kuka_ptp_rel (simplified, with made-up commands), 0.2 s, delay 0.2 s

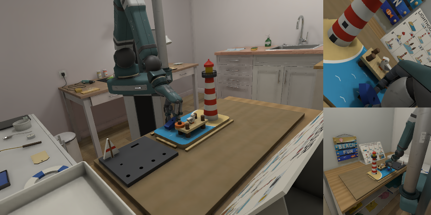R joints -50 23 136 -17 -15, 341 347 928, 14 -7 -99, 47 88 1, 13, tips 15 26 124, 16 65 125, 6 43 67. Torso joints 670. Base. Camera 1003 603 1239, -86 -39 -34, -37 92 -12

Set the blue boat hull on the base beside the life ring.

PTP_REL {A1 -0.41, A2 0.76, A3 0.06, A4 -0.81, A5 0.33}
GRIP(0.0)
